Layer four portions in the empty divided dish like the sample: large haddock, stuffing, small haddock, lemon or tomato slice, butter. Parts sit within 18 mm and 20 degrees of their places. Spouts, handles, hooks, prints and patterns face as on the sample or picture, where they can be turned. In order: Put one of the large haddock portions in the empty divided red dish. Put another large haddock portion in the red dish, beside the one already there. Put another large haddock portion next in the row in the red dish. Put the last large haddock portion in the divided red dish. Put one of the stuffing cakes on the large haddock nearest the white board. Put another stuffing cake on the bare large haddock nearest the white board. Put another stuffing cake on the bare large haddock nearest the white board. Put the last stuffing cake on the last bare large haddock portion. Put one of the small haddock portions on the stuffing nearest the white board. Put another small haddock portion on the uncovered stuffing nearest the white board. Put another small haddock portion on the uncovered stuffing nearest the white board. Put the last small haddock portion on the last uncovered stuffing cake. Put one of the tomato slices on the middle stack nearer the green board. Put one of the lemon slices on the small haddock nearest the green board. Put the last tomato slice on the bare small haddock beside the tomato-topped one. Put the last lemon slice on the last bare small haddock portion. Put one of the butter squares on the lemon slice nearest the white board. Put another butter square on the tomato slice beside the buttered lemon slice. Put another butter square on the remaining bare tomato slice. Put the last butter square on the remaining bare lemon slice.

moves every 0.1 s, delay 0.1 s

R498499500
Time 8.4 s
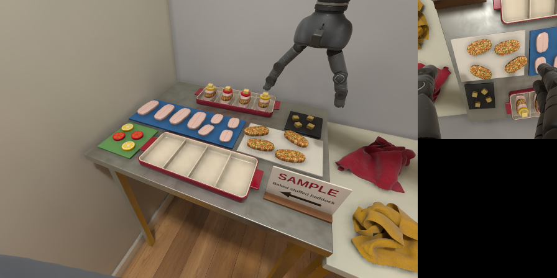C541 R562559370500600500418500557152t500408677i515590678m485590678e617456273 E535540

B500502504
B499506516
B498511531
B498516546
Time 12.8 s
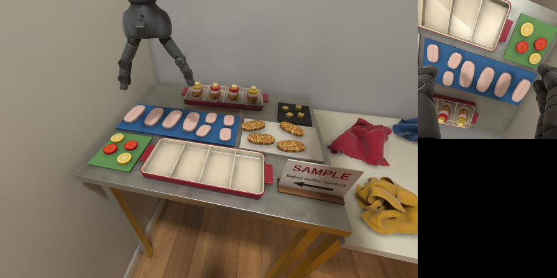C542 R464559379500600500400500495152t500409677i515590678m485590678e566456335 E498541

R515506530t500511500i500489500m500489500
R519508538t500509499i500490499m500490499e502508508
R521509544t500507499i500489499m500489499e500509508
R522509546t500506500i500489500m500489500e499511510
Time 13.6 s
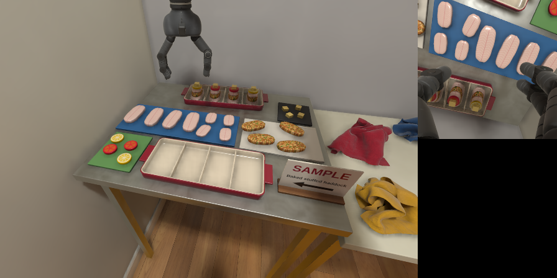C542 R481567414499600499400499495105t500431677i515559678m485559678e567463342 E498541

R523509547t500509500i500488499m500488499e489516513
R523509547t500509500i500488494m500488494e487517514
R523509548t500509500i500488488m500488488e484518515
R522509547t500509500i500488484m500488484e481520516
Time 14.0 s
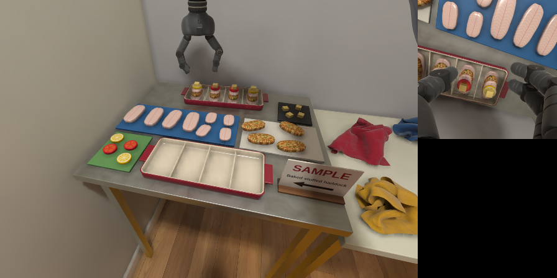C542 R491571435499600499400499495079t500442677i515543674m485543674e563469347 E498541

R521509544t500510498i500496492m500496492e480521515
R518507538t500512491i500497494m500497494
R514505530t500512486
R510503521t500511488i500500499m500500499
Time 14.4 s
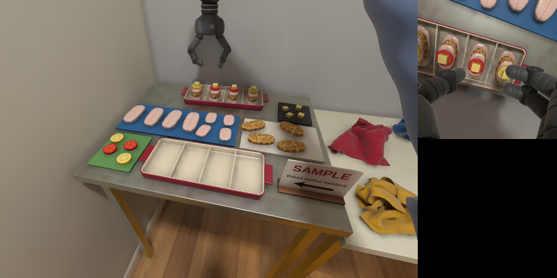C542 R500575453499600499400499495055t500457671i515535661m485535661e555476352 E498541

R505501510t500508498i500496498m500496498
Rt500496504i500499500m500499500
Rt500499499
Rt500502495i500499500m500499500
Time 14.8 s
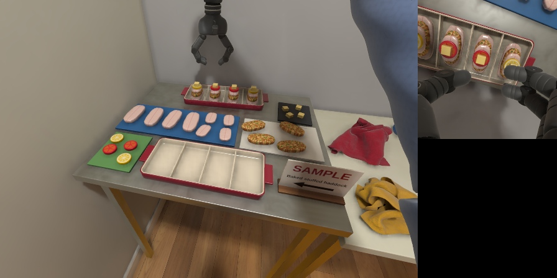C542 R503576458500600500400500495048t500462666i515533660m485533660e552480354 E498541

Rt500508494i500495498m500495498
Rt500501497i500501500m500501500
R498499499t500499498
R497498498
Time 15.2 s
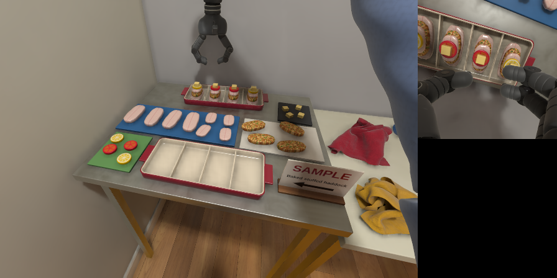C542 R503576458500600500400500495042t500467660i515531659m485531659e552479354 E498541

hold
hold
hold
R497501493
